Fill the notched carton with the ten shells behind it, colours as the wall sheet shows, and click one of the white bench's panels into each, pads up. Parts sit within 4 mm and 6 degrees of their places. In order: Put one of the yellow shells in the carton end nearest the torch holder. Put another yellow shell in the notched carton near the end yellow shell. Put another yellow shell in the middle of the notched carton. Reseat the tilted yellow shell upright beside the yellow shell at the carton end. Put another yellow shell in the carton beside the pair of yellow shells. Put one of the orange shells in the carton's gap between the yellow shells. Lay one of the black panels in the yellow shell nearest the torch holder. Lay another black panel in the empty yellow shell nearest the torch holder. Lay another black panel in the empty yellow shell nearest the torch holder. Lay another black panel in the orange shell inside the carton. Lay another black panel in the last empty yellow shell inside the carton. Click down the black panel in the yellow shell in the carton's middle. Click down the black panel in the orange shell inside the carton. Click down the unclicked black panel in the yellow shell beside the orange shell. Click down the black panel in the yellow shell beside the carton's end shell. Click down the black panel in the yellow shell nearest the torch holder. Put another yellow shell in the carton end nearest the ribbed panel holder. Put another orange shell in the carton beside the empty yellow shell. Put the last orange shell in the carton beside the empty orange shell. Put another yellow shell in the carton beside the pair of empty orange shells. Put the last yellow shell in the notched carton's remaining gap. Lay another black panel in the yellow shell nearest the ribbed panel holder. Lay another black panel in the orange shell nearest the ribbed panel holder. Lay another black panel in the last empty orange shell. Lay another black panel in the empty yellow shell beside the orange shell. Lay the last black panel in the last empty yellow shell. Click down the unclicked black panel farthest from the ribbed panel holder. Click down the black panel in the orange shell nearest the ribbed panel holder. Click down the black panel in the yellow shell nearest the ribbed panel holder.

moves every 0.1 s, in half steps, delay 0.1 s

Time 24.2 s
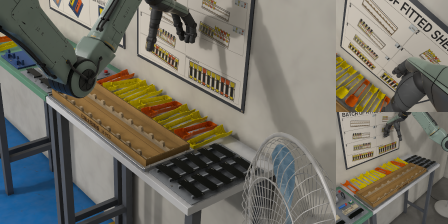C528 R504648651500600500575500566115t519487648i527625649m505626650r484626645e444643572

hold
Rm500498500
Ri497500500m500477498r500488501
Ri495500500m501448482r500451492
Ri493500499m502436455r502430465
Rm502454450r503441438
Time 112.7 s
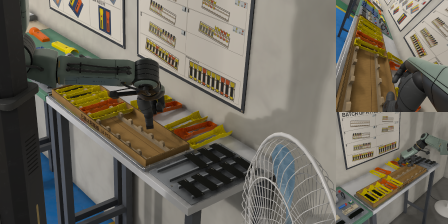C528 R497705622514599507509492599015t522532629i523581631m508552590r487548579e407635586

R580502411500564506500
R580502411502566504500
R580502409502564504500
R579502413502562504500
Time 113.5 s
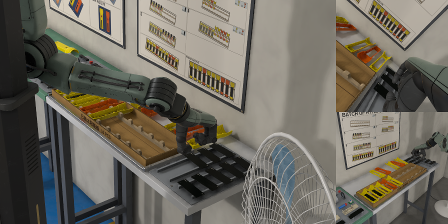C528 R527707587509600503580491559015t522532629i523581631m508552590r487548579e419635584

R508514493
R502504498498502498500
hold
hold
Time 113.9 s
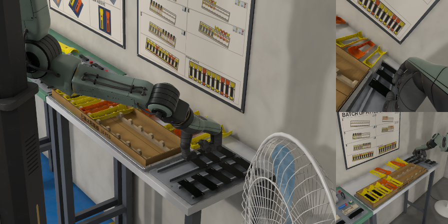C528 R528710586509600502583491556015t522532629i523581631m508552590r487548579e420635584

R500518500
R500536500
R500536500
R500526500
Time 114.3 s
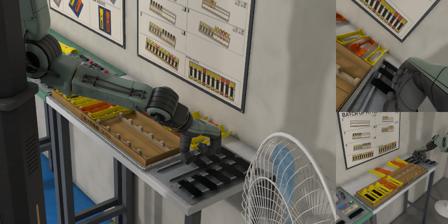C528 R528715586509600502583491556015t522532629i523581631m508552590r487548579e421635584

R498514500
hold
hold
hold
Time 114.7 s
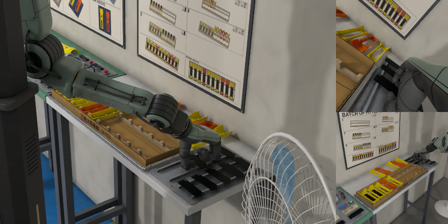C528 R528717586509600502583491556015t522532629i523581631m508552590r487548579e422635584

Rt500502500i501498500
Rt500505500i501494500
hold
Ri500494500
Rt500499499i500498498
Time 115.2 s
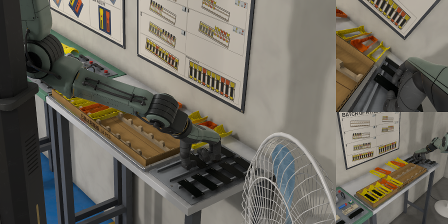C528 R528717586510600502583491556010t522535629i524577632m508552590r487548579e422635584

R500502500t500501498i501496497m500500498r500500498
Rm500499496r500500496
Rt500504499i501496499
Ri500495498m500500496r500500496
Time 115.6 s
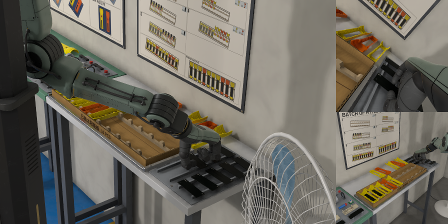C528 R528717586509600502583491556009t523535628i524576630m508552587r487549577e422635584

R500496502m500500496r500500497
R500490502i501495498m500500496r500500497
R500474500m500500496r500501497
R496458502
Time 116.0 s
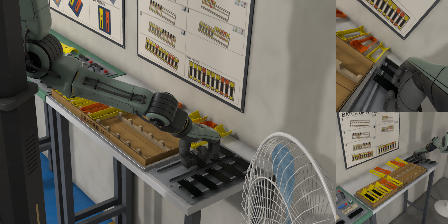C528 R528715586509600502583491556009t523535628i524576631m508552582r487549573e421635584

R483446517498488500500m500501497r500501498
R466446536498470498500
R446466562496452496500m500501498r500501498
R429488581494436496500
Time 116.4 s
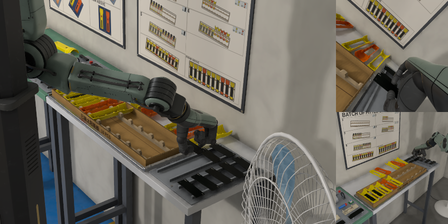C528 R523704591511599502573491567010t523535629i524575631m508553578r487550570e415635586

R418500589494428496500
R418500591498428494500
R418500591500430494500
R416500592500432494500t500502499i500496498m500500502r500500501
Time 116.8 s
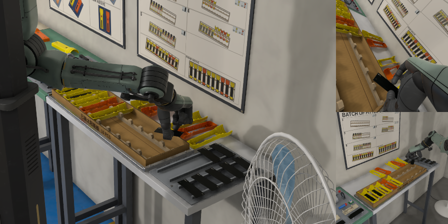C528 R506703611514599503529493595010t523535629i524575631m508553578r487551569e408635586

R416498590500436494500
R418498589502442494500m500500502r500499502
R418500589502450494500
R418500589504456494500
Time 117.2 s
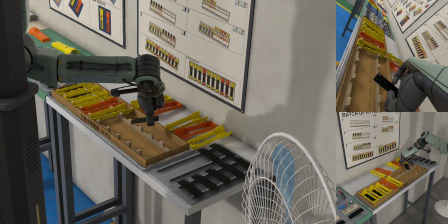C528 R488703631517598508484495599010t523535629i524575631m508553580r487550571e403635584

R418500589504462494500
R419498587504468494500
R423498583506476494500
R427500579506480494500
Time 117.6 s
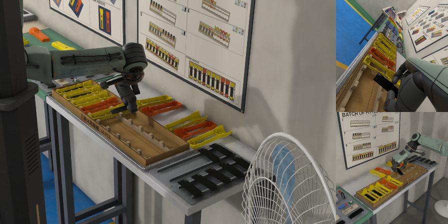C528 R471703650520597513459496591010t523535629i524575631m508553580r487550571e400634579

R427500579506482494500
R427500579506482496500
R427500579506484496500
R429502579508484495500
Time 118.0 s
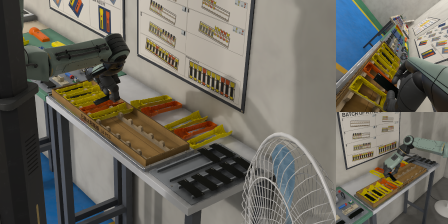C528 R455702668523596518447497585010t523535629i524575631m508553580r487550571e402634575

R436508568508486495500
R459518545506490498500
R479520523
R493512508
